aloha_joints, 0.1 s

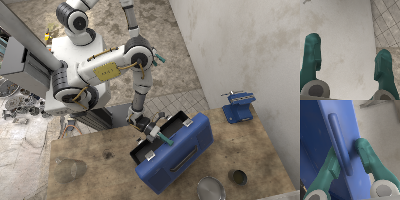R joints -8 67 -26 133 39 -87 -61, 387 -420 306, 69 -73 -1, 0 -1 100, 15. L joints 37 66 31 124 -30 -34 53, 454 92 198, 61 -46 -64, -51 38 -77, 72. Torso joints 926. Camera 316 -476 949, 4 39 -92, 98 -19 -4
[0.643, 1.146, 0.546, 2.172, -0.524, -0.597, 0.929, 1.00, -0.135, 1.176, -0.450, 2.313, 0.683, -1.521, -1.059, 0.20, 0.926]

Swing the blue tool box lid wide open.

[0.645, 1.147, 0.546, 2.173, -0.526, -0.597, 0.929, 1.00, -0.136, 1.173, -0.450, 2.318, 0.684, -1.523, -1.058, 0.00, 0.926]
